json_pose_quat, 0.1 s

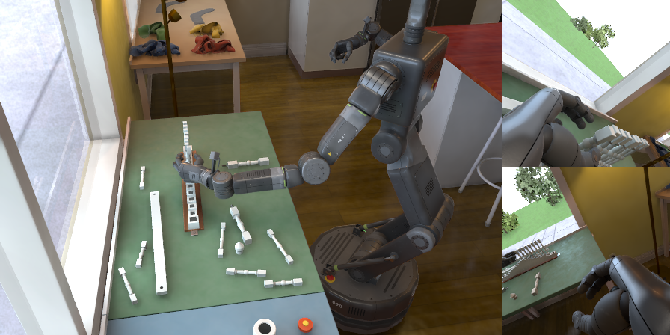R 372 -293 1077, -22 84 -50, 97 25 0, 24, tips 15 27 124, 24 66 125, 6 66 125, -10 40 66, -22 39 59. L 544 551 956, 70 -70 -10, -71 -71 2, 35, tips 14 -22 123, 24 -72 126, 6 -72 126, -10 -40 66, -21 -39 59. Base. Camera -415 1511 1893, 47 -66 -59, -82 -58 0
{"right": {"position": [0.372, -0.293, 1.077], "rotation": [0.396, -0.529, -0.685, -0.305], "gripper": 0.024, "thumb": [0.015, 0.027, 0.124], "index": [0.024, 0.066, 0.125], "middle": [0.006, 0.066, 0.125], "ring": [-0.010, 0.040, 0.066], "little": [-0.022, 0.039, 0.059]}, "left": {"position": [0.544, 0.551, 0.956], "rotation": [0.261, 0.689, -0.279, 0.616], "gripper": 0.035, "thumb": [0.014, -0.022, 0.123], "index": [0.024, -0.072, 0.126], "middle": [0.006, -0.072, 0.126], "ring": [-0.010, -0.040, 0.066], "little": [-0.021, -0.039, 0.059]}, "base": [0.000, 0.000, 0.000]}

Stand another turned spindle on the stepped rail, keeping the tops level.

{"right": {"thumb": [0.016, 0.027, 0.124], "index": [0.024, 0.067, 0.125], "middle": [0.006, 0.067, 0.125], "little": [-0.021, 0.039, 0.058]}, "left": {"position": [0.542, 0.549, 0.965], "rotation": [0.239, 0.692, -0.294, 0.614], "gripper": 0.036, "thumb": [0.015, -0.022, 0.124], "index": [0.024, -0.073, 0.126], "middle": [0.006, -0.072, 0.125], "little": [-0.021, -0.039, 0.060]}}
